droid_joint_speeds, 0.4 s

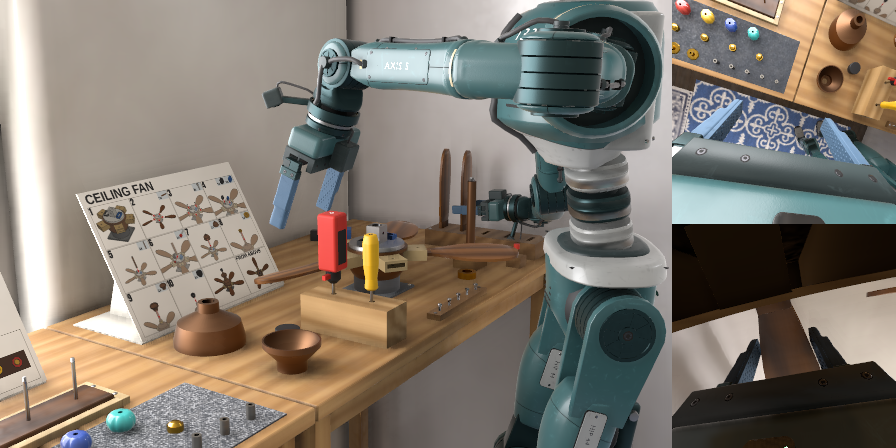R joints -10 19 92 55 102 -63 76, 152 -738 880, 86 -51 -9, 51 86 0, 67. L joints 103 74 -101 119 87 -71 20, 446 297 1102, 31 -15 -94, -42 -91 0, 110. Torso joints 503. Base. Camera 314 1450 1358, 7 -97 -23, -100 -7 -1

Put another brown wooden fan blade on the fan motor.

[-0.01, -0.02, -0.01, 0.07, -0.01, 0.02, 0.05, 0.51, 0.00, 0.00, 0.00, 0.00, 0.00, 0.00, 0.00, 0.00, 0.000, 0.000, 0.000, 0.000]
